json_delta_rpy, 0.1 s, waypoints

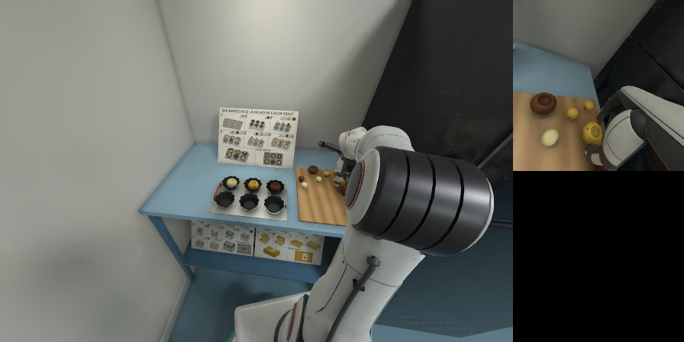R 545 -356 904, -1 0 -100, 59 -81 0, 39, tips 22 25 176, 21 108 178, 9 62 105, -14 57 94, -30 55 84. Base. Head -10 39. Camera 25 140 1441, 76 -13 -63, -17 -98 0

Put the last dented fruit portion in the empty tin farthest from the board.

{"arm": {"position": {"x": 0.0, "y": 0.3, "z": -0.2}, "rotation": {"roll": -0.1, "pitch": 0.0, "yaw": 0.0}, "grip": 0.20, "thumb": {"thumb_x": -0.1, "thumb_y": 2.1, "thumb_z": 0.0}, "index": {"index_x": 0.0, "index_y": -13.4, "index_z": 0.0}, "middle": {"middle_x": 0.0, "middle_y": 0.1, "middle_z": -0.3}, "ring": {"ring_x": -0.1, "ring_y": 0.9, "ring_z": -0.2}, "little": {"little_x": 0.4, "little_y": 0.1, "little_z": 0.0}}}
